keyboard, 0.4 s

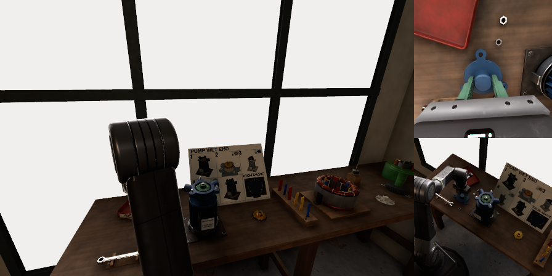R -204 551 553, 0 100 0, 97 0 24, 40. Base. Camera 1350, 0 30 95, 100 0 0

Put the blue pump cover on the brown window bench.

> f15 z15
